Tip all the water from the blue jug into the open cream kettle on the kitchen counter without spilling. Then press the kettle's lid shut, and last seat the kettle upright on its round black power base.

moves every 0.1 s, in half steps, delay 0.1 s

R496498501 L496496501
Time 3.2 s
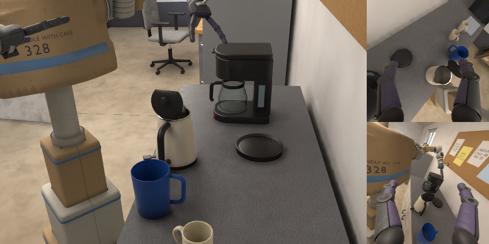C528 R410549476544507589584462462126t500426646i500574647e328556443 L517583565524573436422476442126t500575646i500426647e478543659

L497498496498498500500
L499502488498496502500
L503504475497492507500
L504508460495490513500
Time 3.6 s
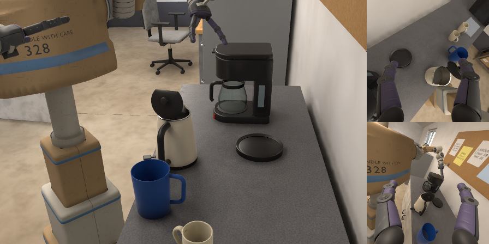C528 R410549476544507589584462461126t500426646i500574647e328556443 L517584563524573436424473440126t500575646i500426647e480543657

L503514446491486516500
L502520432488480521500
L499524416487476525500
L494528405484474530500
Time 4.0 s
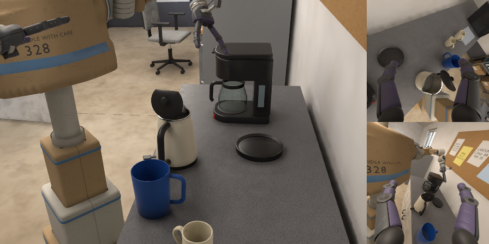C528 R410549476544507589584462462126t500426646i500574647e328556443 L518588551522572434435460435126t500575646i500426647e489545651

L487532397482474532500
L478534394480474533500
L467534392479472535500
L456534395479474535500
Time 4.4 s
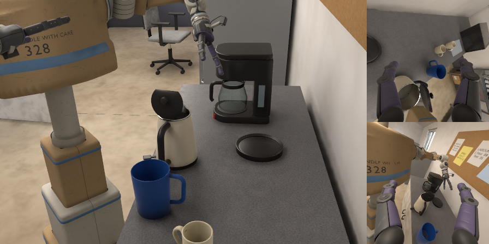C528 R411549476544507589584462462126t500426646i500574647e328556443 L515596526517567428464436432126t500575646i500426647e505555630

L446532399477474537500
L439530402477474537500
L434528410478474539500
L425526414476476540500e506552423
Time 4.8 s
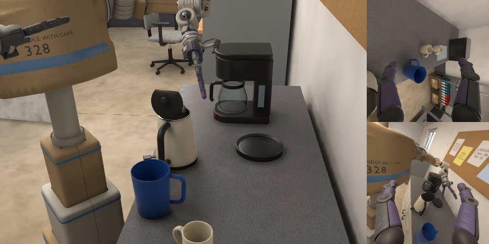C528 R410549476544507589584462462126t500426646i500574647e328556443 L505603507514561422493422438126t500575646i500426647e510563617

L416522422476474542500e499556425
L407520426475472546500
L403520437476470550500
L401522449477468556500
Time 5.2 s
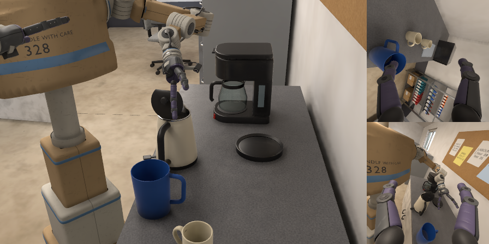C528 R410549476544507590584462462126t500426646i500574647e328556443 L488608490511551415530417454126t500575646i500426647e509576601

L400528464480466561500
L401536474481462565500
L414546487483462565500e408624491
L433556500485460564500e376636514
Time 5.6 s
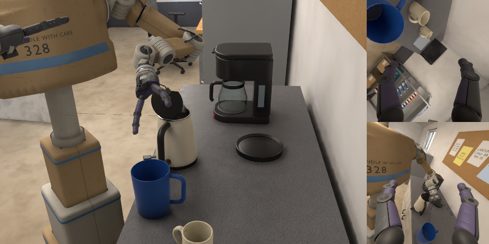C528 R410549475544507590584462462126t500426646i500574647e328556443 L467615482512545411574436478126t500575646i500426647e500595590

L451570510486458562500e361620521
L467584519488454558500
L479590525488454550500
L491584524488458539500
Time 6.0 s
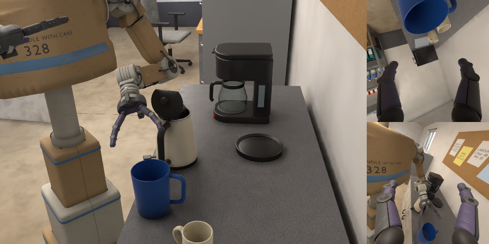C528 R410549476544507590584462462126t500426646i500574647e328556443 L457633485520545413597480512126t500574646i500426647e469621595

L501574522490464529500
L505562522490470522500
L506544517493478514500
L503528514495484507500
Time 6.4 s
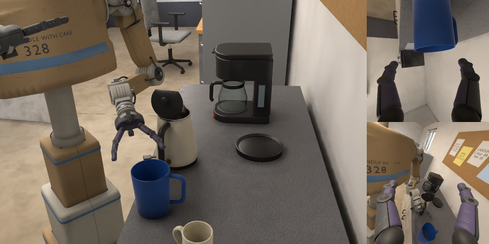C528 R410549475544507590584462462126t500426646i500574647e328556443 L457646488530544415595497532126t500574646i500426647e460625598

L502516510
L501506506500496500500
hold
hold
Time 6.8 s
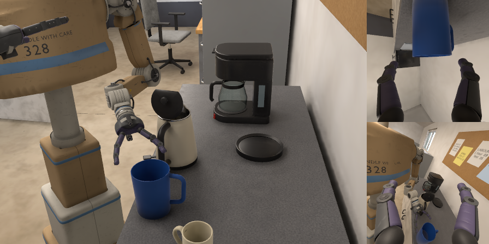C528 R410549475544507590584462461126t500426646i500574647e328556443 L458649489534543417593499538126t500574646i500426647e456626599

hold
hold
L498494502
L499494504
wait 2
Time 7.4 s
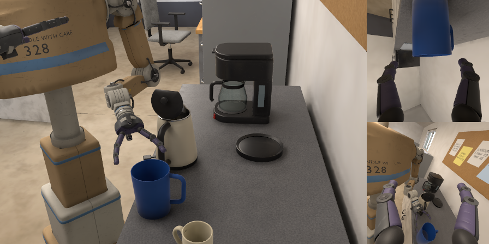C528 R410549475544507590584462461126t500426646i500574647e328556443 L458649489534543417593499538126t500574646i500426647e456626599

hold
L500506500500498500500t500498501i500503501
L502518498500496500500t500492503i500512504
L505534495500492502500t500497501i500505502
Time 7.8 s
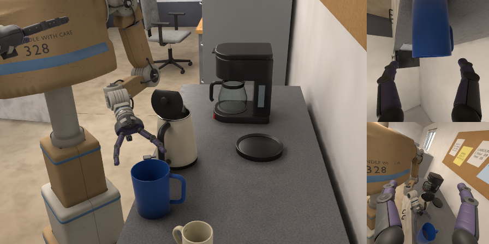C528 R410549475544507590584462461126t500426646i500574647e328556443 L458651489535543417592499539126t500572647i500429648e455626598

L507550492500488502500t500492502i500513503
L508560488500486500500t500487503i500520504
L511562483500486500500t500501499i500499499
L512552479500490500500t500507497i500489496
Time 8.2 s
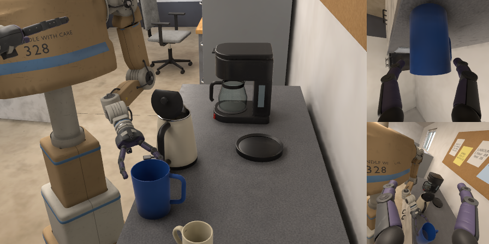C528 R410549475544507590584462461126t500426646i500574647e328556443 L460662487542544420589500546101t500562650i500444651e451627595

L514542477500494500500i500484495
L517530476
L517524476
L515516476
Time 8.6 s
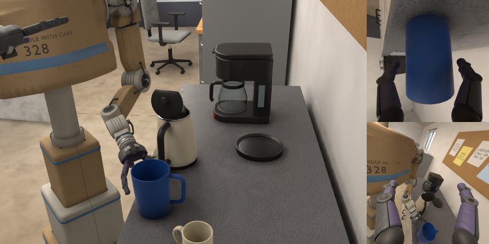C528 R410549475544507590584462461126t500426646i500574647e328556443 L463670481545543422587500550125t500571646i500430647e447627588

L514514479
L509510486
L505506493
hold
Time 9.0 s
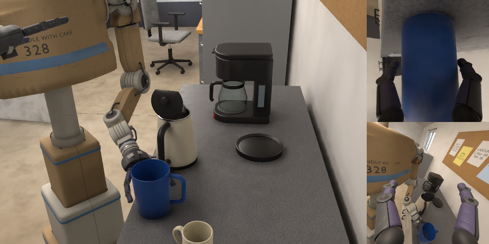C528 R410549475544507590584462461126t500426646i500574647e328556443 L465674476545543422587500550126t500572646i500429647e447626583

hold
hold
Lt500494500i500505500
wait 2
Lt500497500i500504500
Li500504500
Lt500498500i500504500
Lt500497500i500504500
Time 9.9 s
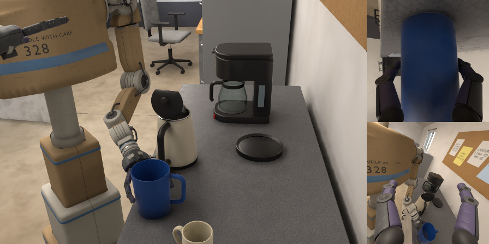C528 R410549475544507590584462461126t500426646i500574647e328556443 L466674476545544422587500549111t500564646i500437647e447626583

Lt500497500i500504500
Lt500499500i500504500
Lt500502500i500504500
Li500504500
Lt500493501i500508501
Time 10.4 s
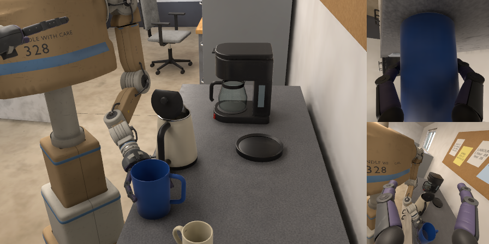C528 R410549475544507590584462461126t500426646i500574647e328556443 L466674476545544422587500549105t500563646i500441647e447626583

Lt500480502i500525501
Lt500469501i500542497
Lt500468500i500546495
Lt500468499i500547493
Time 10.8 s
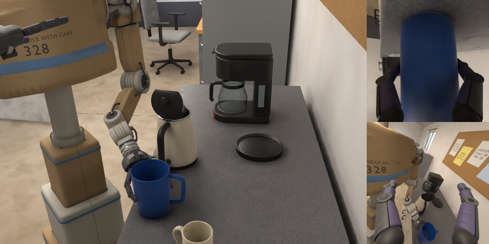C528 R410549475544507590584462461126t500426646i500574647e328556443 L466674476545544422587500549101t500561646i500443647e447626583

hold
hold
Li500547494
L500494502
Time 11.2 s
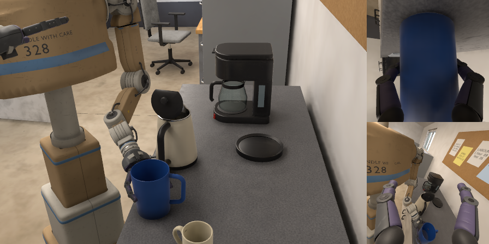C528 R410549475544507590584462461126t500426646i500574647e328556443 L466674476545544422587500549100t500560646i500443647e447626583

L500488502
L503474504
L503458505
L508440509
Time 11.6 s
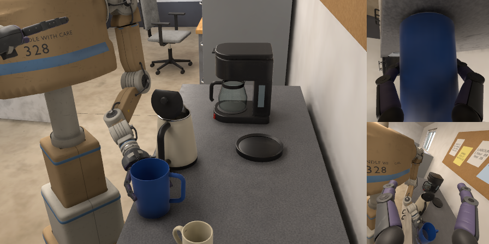C528 R410549475544507590584462461126t500426646i500574647e328556443 L466671476545544422587500549100t500560646i500443647e448626584

L512422510500500498500
L521410512501498496500
L525400513
L532396516499498494500e536492497
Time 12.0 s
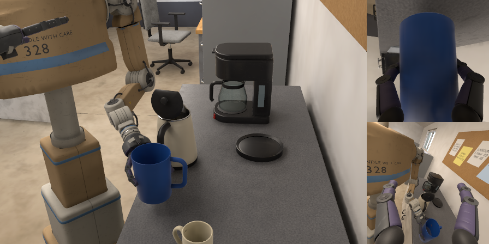C528 R410549475544507590584462461126t500426646i500574647e328556443 L468658478545544422587498550100t500560646i500443647e452626586

L536396517498500492500
L540394516500500492500
L544398517500498492500
L549400518500498492500
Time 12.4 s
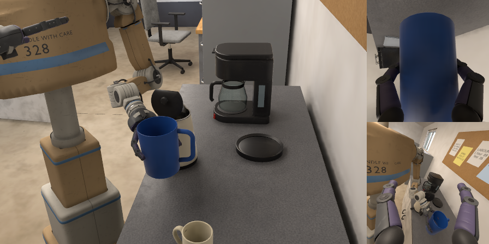C528 R410549475544507590584462461126t500426646i500574647e328556443 L475637481547542423587495550100t500560646i500443647e459624586

L553402520502498489500
L559408520501498487500
L564414523501498485500e514490477
L571420528503498483500e502498489
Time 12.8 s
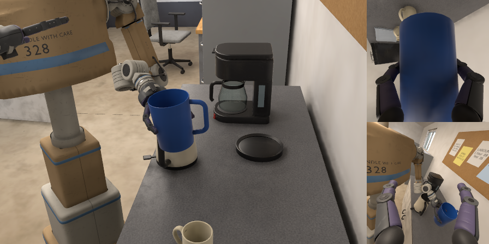C528 R410549475544507590584462461126t500426646i500574647e328556443 L486617484550540423586488550100t500559646i500443647e465621581

L575432535502498481500e520494506
L579444545503498477500e551488540
L580460553505498474500
L575478564504498473500
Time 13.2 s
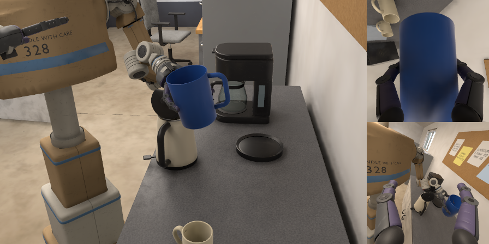C528 R410549475544507589584462461126t500426646i500574647e328556443 L504603492556534425583473549100t500559646i500443647e474619588

L567494576504500471500
L550512582504500471500
L537526590506500470500
L524534593506500472500
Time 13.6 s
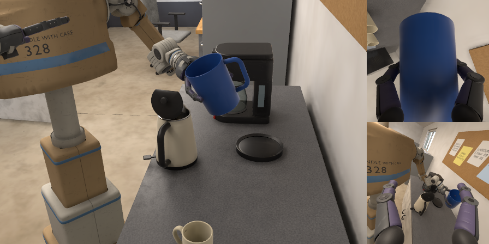C528 R410549476544507589584462461126t500426646i500574647e328556443 L518603508563525426575455549100t500559646i500443647e482611616

L511538594507500474500
R496498503 L502540596507498474500
L493540593505498476500
L488538588504498479500
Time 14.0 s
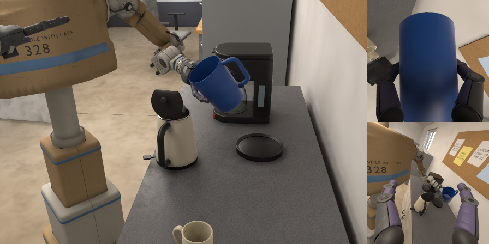C528 R410549476544507590584462462126t500426646i500574647e328556443 L520611525566518427567441546100t500559646i500443647e480605632

L484534581505496483500
L481528574505496485500
L479526566503496487500
L480522559502496489500
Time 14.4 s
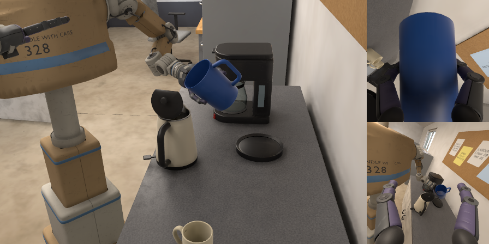C528 R410549476544507590584462462126t500426646i500574647e328556443 L517619544568511428557431544100t500559646i500442647e472597648

L481520555502498489500
L480516549502498489500
L482514543502498491500e492488512
L486508532e501490506
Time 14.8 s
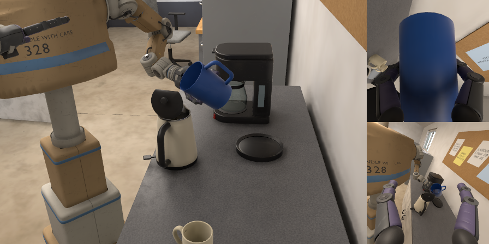C528 R410549476544507590584462462126t500426646i500574647e328556443 L513623553570508429552427543100t500559646i500442647e468594652

L492504520501498496500e501496504
L494502511
hold
L496496503
